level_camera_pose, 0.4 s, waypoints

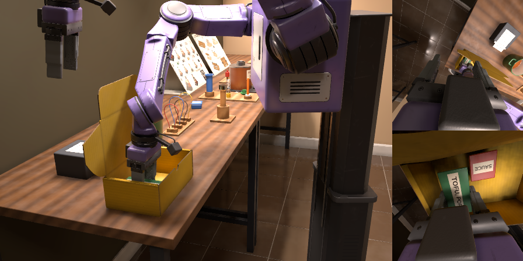R -146 463 901, -9 100 4, 33 0 94, 54. L -280 137 810, -14 99 1, 4 0 100, 80. Base. Camera 508, -1 33 94, 100 3 0
R464616475491600504533500594054 L430534452486599501504500600080 B500500500

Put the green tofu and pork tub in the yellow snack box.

R463621475491600503533500594051
